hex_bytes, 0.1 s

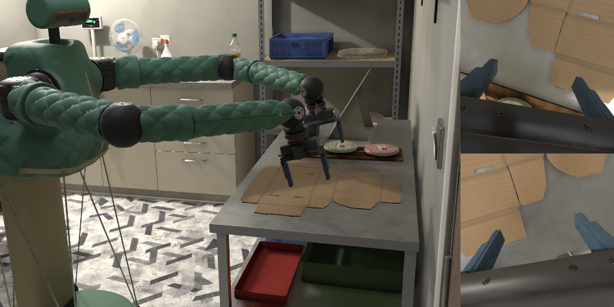R 216 566 1568, 25 97 -8, 93 -26 -27, 104. L 331 568 1959, 24 97 -7, -93 26 28, 110. Base. Camera 666, -1 29 96, 100 4 0

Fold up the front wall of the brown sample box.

7FF7D68C48008008005767FD82F8C37F980F7FD537800800800
